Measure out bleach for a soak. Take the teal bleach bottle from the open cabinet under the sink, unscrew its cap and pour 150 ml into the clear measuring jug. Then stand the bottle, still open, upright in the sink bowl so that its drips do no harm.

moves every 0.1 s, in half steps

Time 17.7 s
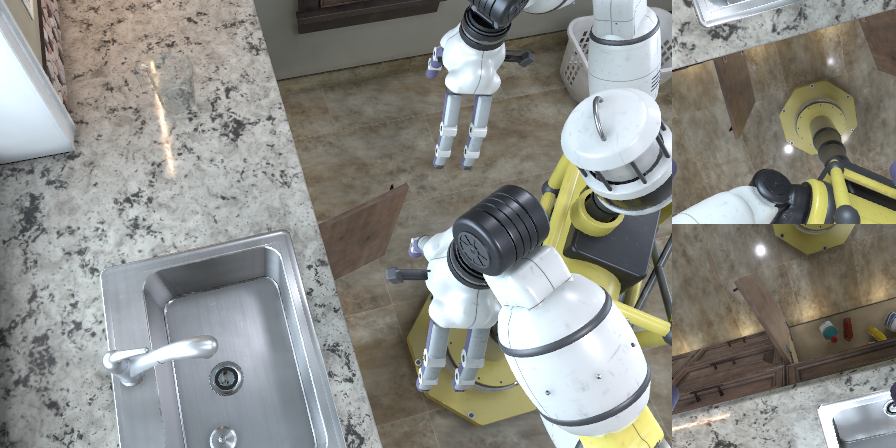C564 R581754441500600500501500400202t529383735i529616735m471616735r471384735e665708515 L563738325500600500499500600202t529617735i529383734m471383734r471617734e630712247

hold
R500496500e481510512 L500496500
R500486500e446528535 L500486500e500488500
R500474500e423534543 L500474500e500474498
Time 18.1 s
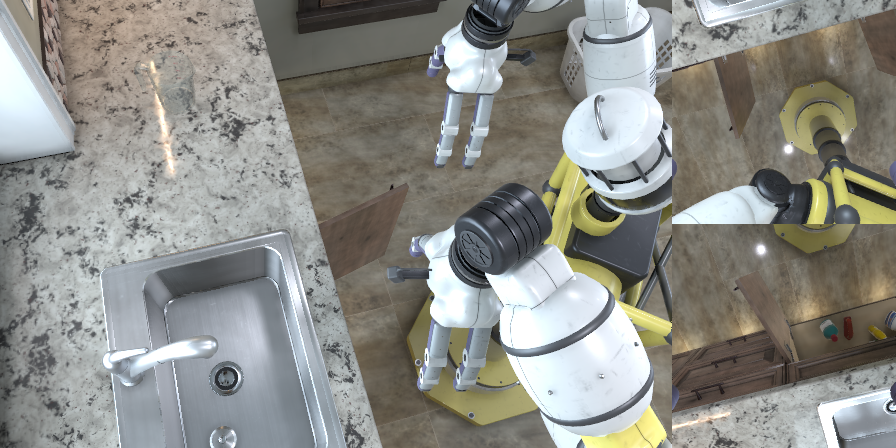C564 R581752441499600500501500400202t529383735i529616735m471616735r471384735e660710518 L563736325500600500499500600202t529617735i529383734m471383734r471617734e630711247

R500464502e420528538 L500462500e500462498
R502454500e424520523 L502454500e500456502
R500448500e436508508 L500448500e500454504
R498456500e464488498 L498454500e498458502
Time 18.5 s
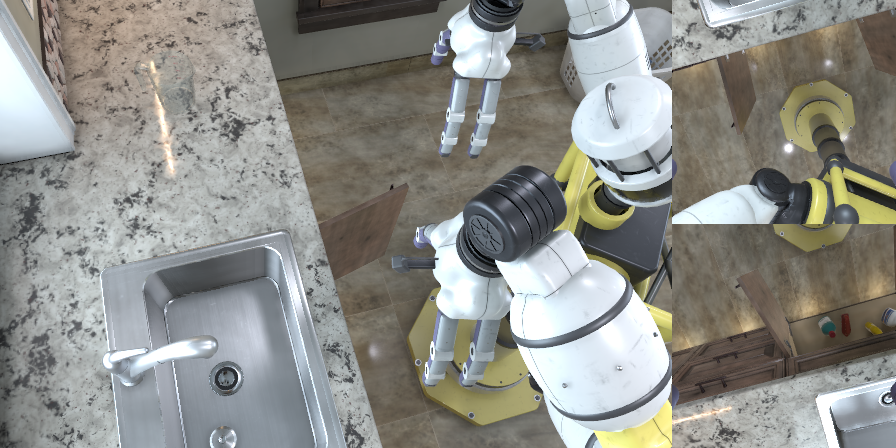C564 R581741441499600500501500400202t529383735i529616735m471616735r471384735e645714524 L563726325500600500499500600202t529617735i529383734m471383734r471617734e630702247

R498460498e483472496 L500458500e498458500
R500462498e494464497 L502460500e500460498
R500460500e498458498 L500458500e502458500
R500460500e500458498 L498460500e500458500
